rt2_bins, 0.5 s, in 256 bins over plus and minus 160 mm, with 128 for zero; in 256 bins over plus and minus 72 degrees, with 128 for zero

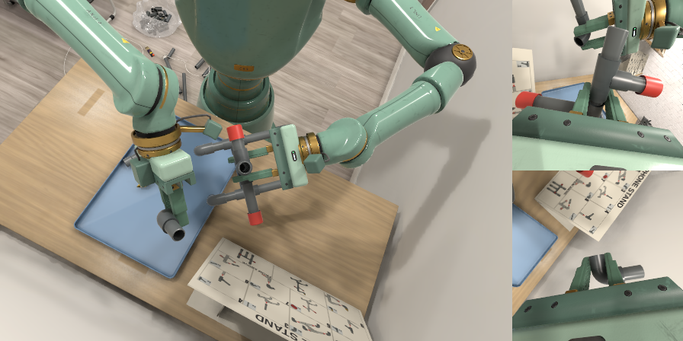R 672 -114 375, 64 20 -74, 56 53 63, 26. L 575 -17 356, 21 -94 -26, -89 -29 35, 25. Base. Camera 802 -47 921, -37 11 -92, -3 99 12

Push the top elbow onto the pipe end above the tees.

0 108 175 187 88 126 187 254 128 128 128 128 128 128 254 128 128 128
